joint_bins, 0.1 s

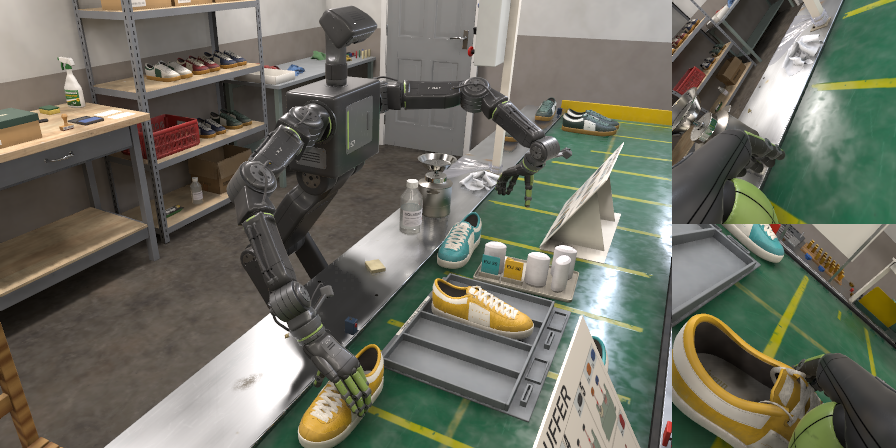R joints 61 78 -99 51 151 -30 -61, 424 -664 46, 2 0 -100, 100 -3 2, 96, tips 16 -13 123, 21 105 124, 4 106 125, -12 107 122, -28 104 102. L joints 95 23 -126 56 107 -102 165, 517 306 143, -3 -2 -100, 76 -65 -1, 94, tips 15 7 124, 21 -101 126, 4 -101 125, -13 -102 121, -28 -99 105. Torso joints 429. Base. Camera 865 -1404 837, -47 77 -43, 86 51 -1

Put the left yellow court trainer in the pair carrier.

128 128 128 128 128 128 128 242 128 128 128 128 128 128 128 128 128 128 128 128 128 128 128 128 128 128 128 128 128 128 250 128 128 128 128 128 128 128 128 128 128 128 128 128 128 128 128 128 128 128
